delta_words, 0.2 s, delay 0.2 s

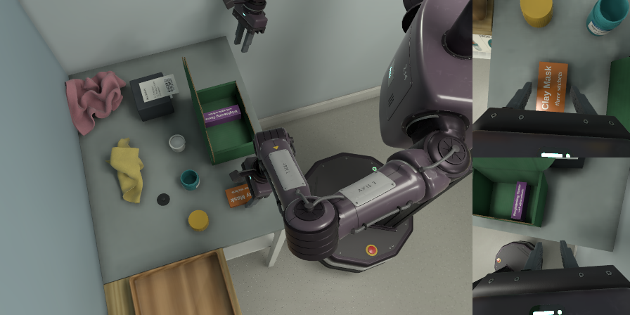R 5 998 838, -26 92 -30, -53 12 84, 32. L 13 1125 395, -33 94 -11, -29 1 96, 72. Base. Camera 1953, -1 91 41, 100 1 0

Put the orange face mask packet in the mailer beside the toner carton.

R right 0 L left 3 down 13 near 1 tipaway 0 B500500500
